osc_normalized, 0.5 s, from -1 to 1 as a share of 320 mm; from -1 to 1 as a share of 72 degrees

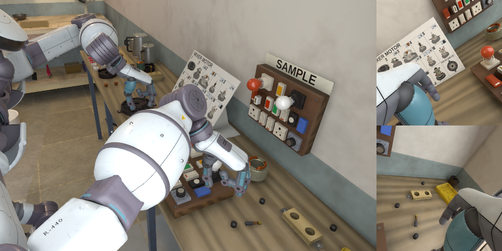R 646 -489 168, 0 1 -100, 67 -74 -1, 38, tips 21 18 153, 21 98 155, 9 55 92. L 587 17 171, 0 0 -100, -100 -1 0, 31, tips 21 -23 153, 21 -93 155, 9 -55 93. Camera 314 -902 686, 39 74 -54, 90 -44 4

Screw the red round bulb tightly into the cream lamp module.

done
